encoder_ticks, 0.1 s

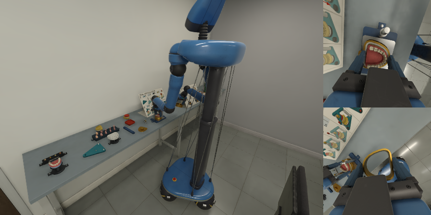R joints 1 -29 137 0 -83 35, 344 -222 1019, 42 -1 -91, -54 -81 -24, 86. L joints -22 10 83 14 -87 -68, 470 4 908, 0 -25 -97, -100 0 0, 67. Torso joints 832. Base. Camera -468 996 1622, 61 -68 -41, -74 -67 1
2064,1717,3604,2048,1105,2444,86,1802,2164,2988,2204,1055,1269,67,832,0,0,2048

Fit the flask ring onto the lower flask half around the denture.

2063,1716,3606,2047,1105,2445,76,1802,2163,3059,2204,987,1286,67,832,0,0,2048
